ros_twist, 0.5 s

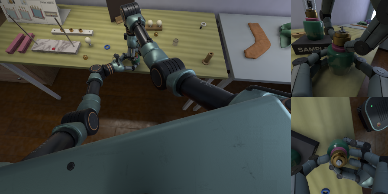R 634 -90 66, -4 1 -100, -86 50 4, 39, tips 0 -29 130, 12 27 131, -12 28 131. L 636 -84 31, 34 -92 -19, -94 -34 0, 50, tips 0 36 145, 12 -31 147, -12 -31 146. Base. Camera 113 -15 630, 40 -11 -91, -26 -97 0

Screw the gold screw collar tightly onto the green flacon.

right_twist: {linear: {x: 0.001, y: -0.001, z: 0.000}, angular: {x: 0.00, y: 0.01, z: 0.69}}
right_gripper: {position: 0.039}
right_thumb: {thumb_x: 0.000, thumb_y: 0.000, thumb_z: 0.000}
right_index: {index_x: 0.000, index_y: 0.000, index_z: 0.000}
right_middle: {middle_x: 0.000, middle_y: 0.000, middle_z: 0.000}
left_twist: {linear: {x: 0.000, y: 0.000, z: 0.000}, angular: {x: 0.00, y: 0.00, z: 0.00}}
left_gripper: {position: 0.036}
left_thumb: {thumb_x: 0.000, thumb_y: 0.000, thumb_z: 0.000}
left_index: {index_x: 0.000, index_y: 0.000, index_z: 0.000}
left_middle: {middle_x: 0.000, middle_y: 0.000, middle_z: 0.000}
cmd_vel: {linear: {x: 0.000, y: 0.000}, angular: {z: 0.000}}
